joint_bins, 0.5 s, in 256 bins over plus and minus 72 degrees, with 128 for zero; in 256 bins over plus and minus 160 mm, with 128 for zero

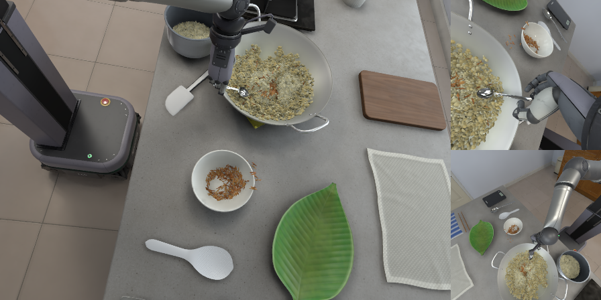R joints 113 16 41 67 114 74 -41, 600 -131 123, 15 32 -94, -15 -93 -34, 12, tips 14 22 91, 14 57 92, 5 37 62, -8 34 55. Torso joints 816. Camera 548 -543 682, 11 37 -92, 98 9 15

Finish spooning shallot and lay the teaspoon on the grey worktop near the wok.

135 141 128 145 132 114 160 40 128 128 128 128 128 128 128 128 128 128 128 128 128
